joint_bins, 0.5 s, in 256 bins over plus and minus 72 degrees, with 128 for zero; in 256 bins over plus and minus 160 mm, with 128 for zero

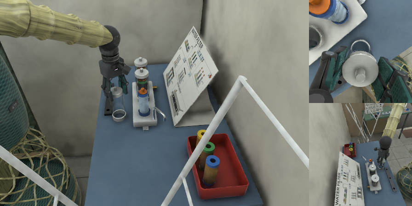R joints 140 14 50 109 -44 -60 109, 624 61 141, 0 1 -100, -70 -71 0, 56. Torso joints 443. Camera 870 -713 721, -9 77 -63, 100 9 -3

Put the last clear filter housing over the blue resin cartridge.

124 134 140 124 123 114 86 97 127
